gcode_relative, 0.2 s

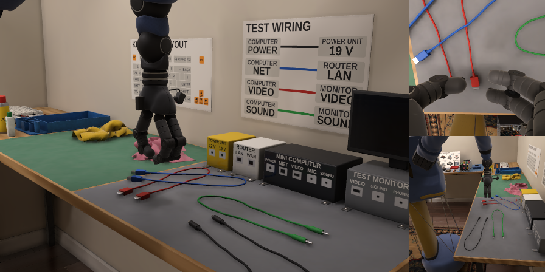R 501 -322 88, 0 0 -100, -40 -92 0, 29, tips 0 -27 158, 15 25 160, -15 25 160. Base. Camera -323 -850 345, 88 43 -20, 44 -90 1

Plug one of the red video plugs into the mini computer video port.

G91 G1 X-9.7 Y11.7 Z-15.4 A0.4 B-0.2 C12.8 S28.8
